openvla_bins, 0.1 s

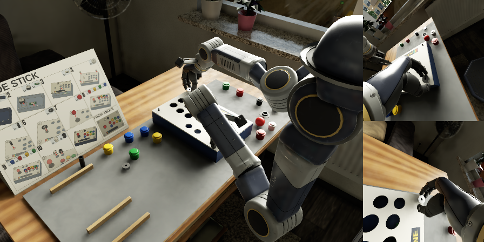R 34 -125 1181, -1 79 61, -41 -56 72, 26, tips 14 26 124, 24 67 125, 6 66 125, -10 43 56, -22 42 51. L 110 61 946, -2 79 61, -49 53 -69, 26, tips 16 -25 124, 23 -66 126, 6 -67 125, -11 -43 56, -22 -42 51. Base. Camera 715, 2 -78 -62

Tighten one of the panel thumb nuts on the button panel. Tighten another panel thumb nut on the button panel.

128 128 128 129 102 107 84 128 128 128 128 128 128 128 128 128 128 128 129 128 128 130 128 128 128 129 102 107 89 128 128 128 128 128 128 128 128 128 128 128 130 128 128 129 128 128 128
